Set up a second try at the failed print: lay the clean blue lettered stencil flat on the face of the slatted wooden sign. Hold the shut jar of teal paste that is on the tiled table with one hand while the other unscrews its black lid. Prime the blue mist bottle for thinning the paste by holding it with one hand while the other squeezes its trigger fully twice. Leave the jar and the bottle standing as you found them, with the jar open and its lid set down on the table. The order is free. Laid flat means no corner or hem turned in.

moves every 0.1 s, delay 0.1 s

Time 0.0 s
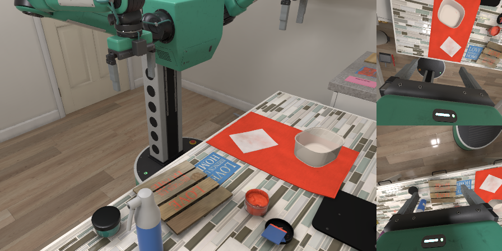C532 R462585440500600501568500574110e384536491 L581560495501600501433501426110e605519585

R500499502 L500499502
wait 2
Re500497498 Le501498498
Re500494497 L500500502e503495498
R500500501e500491497 L500500502e504493498
Re500491497 Le503493498
Re500489497 L500500501e503491498
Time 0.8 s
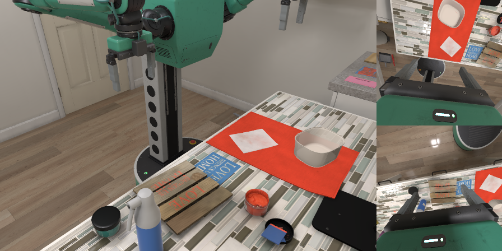C532 R462585440500600501568500574110e384533490 L581560495501600501433501426110e606517585

Re500487497 Le504490498
Re500486497 Le505489497
Re500486496 Le505489497
Re500485496 Le505488497
Re501484496 Le505488497
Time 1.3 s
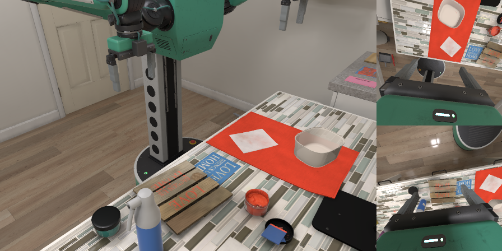C532 R462585440500600501568500574110e384526490 L581560495501600501433501426110e608511584

Re501483496 Le505488497
Re501483495 Le504488497
Re501484495 Le504488497
Re502484494 Le504488496
Re502484494 Le504488496
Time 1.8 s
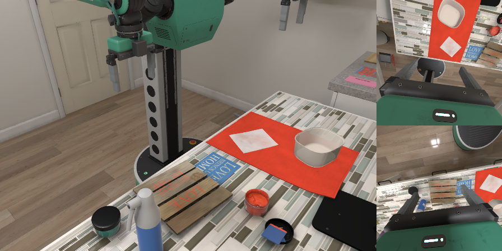C532 R462585440499600501568500574110e384517489 L581560495501600501433501426110e611504584

R500498501e502484494 Le503488496
R500498501e502487494 L500499502e502490496
Re502490495 Le502492497
Re502492496 Le501494497
Re501494496 L499498502e501495497
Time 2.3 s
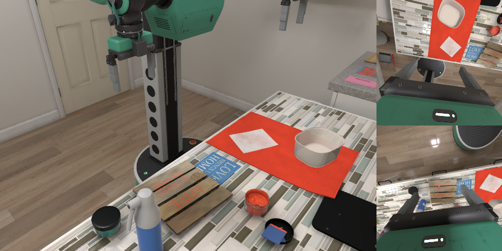C532 R462585440500600501568500574110e384508487 L581560495501600501433501426110e613497583

R500498502 Le500497497
hold
hold
hold
R500498502500499500497
R503501503500497500500
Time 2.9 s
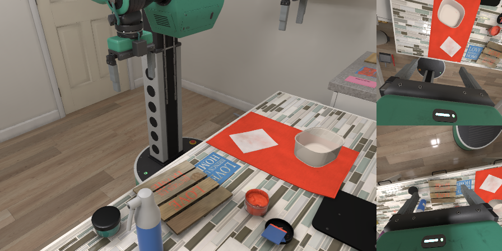C532 R462585440500600501568500574110e385506486 L581560495501600501433501426110e613496582

R506506504500492499492
R512513506500485498500
R517519508501479498491
R521524510501474497500
R522525510501472497491
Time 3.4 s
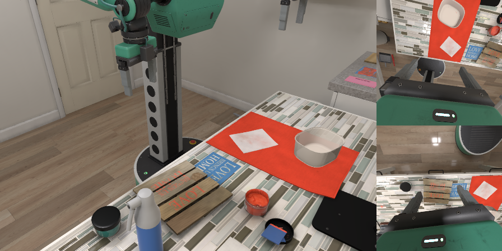C532 R467590442501600502551498586091e386511482 L581560495501600501433501426110e613496582

R522525511501472497500
R522525511501473497491
R523525511501472497500
R522524511501472497491
R522525511501472497500
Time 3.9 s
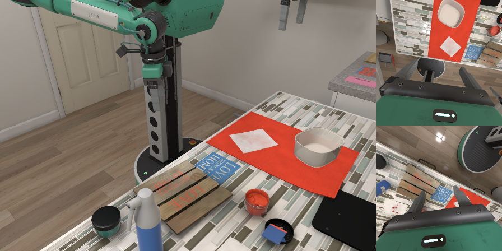C532 R479604446505600506503494600073e390527473 L581560495501600501433501426110e613495582

R522525511501472497492
R522526511501472497500
R522526511501472497491
R522525511501472497500
R522525511501472497491
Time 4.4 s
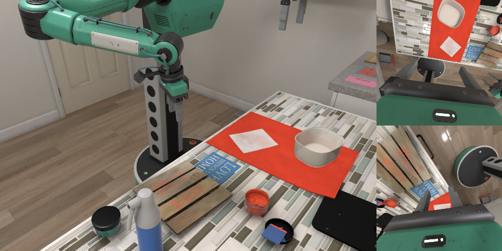C532 R490618451506599512453492588047e398548467 L581560495501600501433501426110e613495582

R521525510501473497500
R522525511501472497491
R521525511500472497500
R521526511500472496493
R522527511501473497500
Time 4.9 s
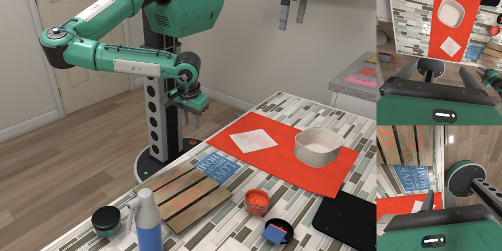C532 R501632457504598517416494554029e408567465 L581560495501600501433501426110e613495583

R523527510501475497496
R524528511501478497500
R523529511500481498500
R523529511500484498500
R521526510500488499497
